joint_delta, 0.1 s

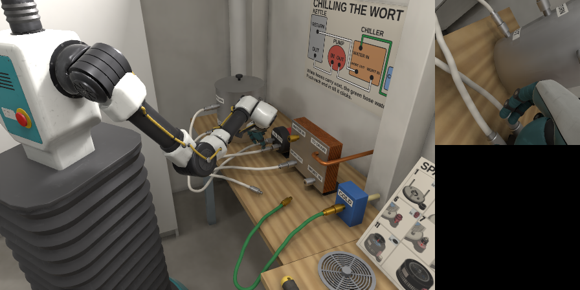R joints 24 18 80 42 -67 -67, 579 -308 95, 31 -16 -94, 58 81 5, 34, tips 15 22 124, 23 72 125, 6 71 125, -10 40 66, -22 39 60. Torso joints 405. Base. Camera -411 -723 726, 73 45 -51, 50 -87 -5

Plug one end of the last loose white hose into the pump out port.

R486495555448491586499t500500500i500500500m500500500r500500500l500500500 B500500500
